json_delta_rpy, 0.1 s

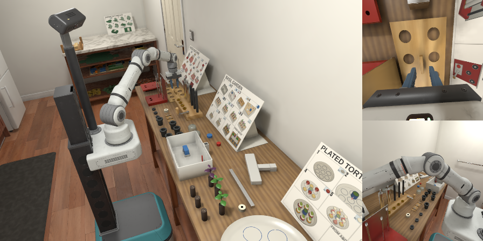R 550 495 65, 1 0 -100, 100 0 1, 34. Base. Camera 87 -1404 920, 21 83 -51, 95 -30 -10

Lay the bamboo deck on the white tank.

{"arm": {"position": {"x": -0.8, "y": 0.2, "z": -9.9}}}
